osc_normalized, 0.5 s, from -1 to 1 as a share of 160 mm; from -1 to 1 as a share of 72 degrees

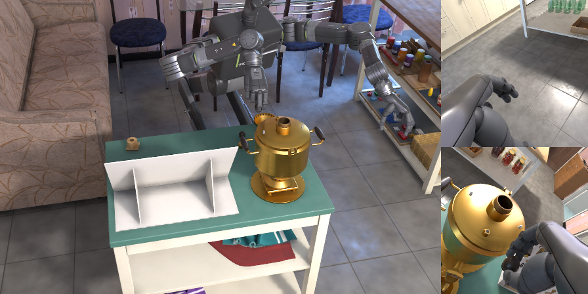R 596 -240 1007, -1 -1 -100, 95 -32 0, 18, tips 14 31 124, 23 63 125, 6 64 125, -10 43 56, -22 42 51. L 780 249 859, 27 -27 -92, -70 -71 0, 72, tips 15 -3 124, 24 -90 125, 6 -90 126, -10 -40 66, -21 -39 59. Base. Camera 1793 -1008 1975, -69 36 -63, 46 89 0

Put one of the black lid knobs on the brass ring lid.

[0.532, 0.435, 0.157, 0.005, 0.000, 0.035, 0.94, 0.000, 0.000, 0.000, 0.000, 0.000, 0.000, 0.000, 0.000, 0.000, 0.000, 0.000, 0.000, 0.000, 0.000, 0.000, 0.002, 0.003, -0.002, 0.000, 0.000, 0.000, -0.51, 0.000, 0.000, 0.000, 0.000, 0.000, 0.000, 0.000, 0.000, 0.000, 0.000, 0.000, 0.000, 0.000, 0.000, 0.000, 0.000, 0.000, 0.000]
